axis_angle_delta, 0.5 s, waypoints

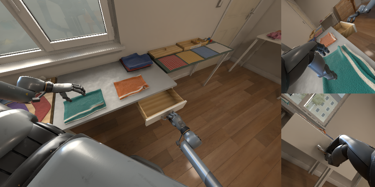R 513 -52 676, 48 54 -69, 47 51 72, 0, tips 16 39 121, 24 52 123, 6 49 124, -13 56 121. L 325 578 867, 14 -14 -98, -76 62 -20, 80, tips 17 1 124, 28 -94 125, 6 -95 125, -17 -95 121. Base. Head 22 50. Camera 124 30 1371, 59 24 -77, 37 -93 0

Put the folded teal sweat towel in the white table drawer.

right position: -1.2 -1.4 0.5; rotation: 0.15 -0.92 -0.37 0.7; thumb: 0.6 3.2 -1.8; index: -0.2 -1.9 -1.1; middle: 0.0 -1.1 -0.7; ring: 0.1 -0.6 -0.3
left position: -0.2 -0.1 0.2; rotation: 0.36 -0.93 0.01 0.1; thumb: 0.0 0.0 0.0; index: 0.0 -0.1 0.0; middle: 0.0 0.0 0.0; ring: 0.0 0.0 0.0
base: 0.0 0.0 0.0
head: -0.1 -0.1
